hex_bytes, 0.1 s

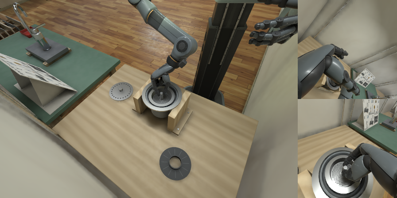R 17 525 434, 3 92 -40, -98 11 18, 4, tips 16 30 123, 24 55 125, 6 45 63, -14 43 56. L 279 193 410, -92 8 38, 35 -26 90, 96, tips 17 13 122, 29 -106 124, 6 -107 125, -18 -107 121. Camera 1434, -6 80 60, 100 7 0

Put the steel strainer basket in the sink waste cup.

7E180B846800800800FFF800800800800800800800800800800800800800800800800800800000800800800800800800800800800800800800
